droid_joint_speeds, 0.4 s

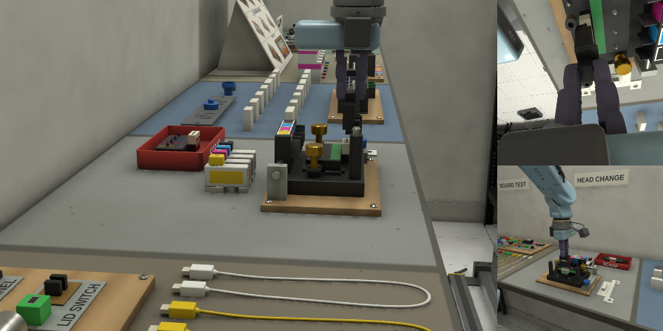R joints 1 1 6 121 -19 67 -104, 398 24 982, 0 0 -100, 100 0 0, 11. Torso joints 399. Base. Camera 406 961 1141, 13 -95 -27, -99 -14 -1

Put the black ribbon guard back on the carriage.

[-0.01, -0.01, 0.01, 0.05, 0.02, -0.05, 0.03, 1.00, 0.000, 0.000, 0.000, 0.000]
